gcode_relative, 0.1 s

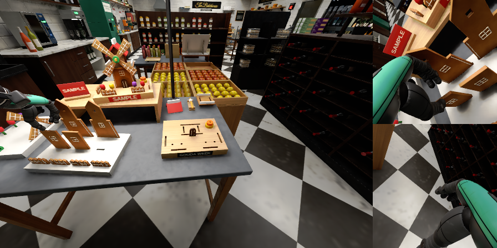R 278 -487 293, 1 0 -100, 78 -62 1, 96, tips 15 -12 123, 21 106 124, 4 106 125, -13 107 122, -28 104 102. L 548 460 161, 2 20 -98, -99 12 0, 28, tips 15 -26 124, 24 -68 126, 7 -69 126, -10 -40 66, -21 -39 59. Base. Head -4 30. Camera 164 -7 448, 77 -7 -63, -8 -100 1

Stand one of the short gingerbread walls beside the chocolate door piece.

T2 G91 G1 X1.1 Y6.0 Z-3.6 A0.0 B0.0 C0.0 S27.4
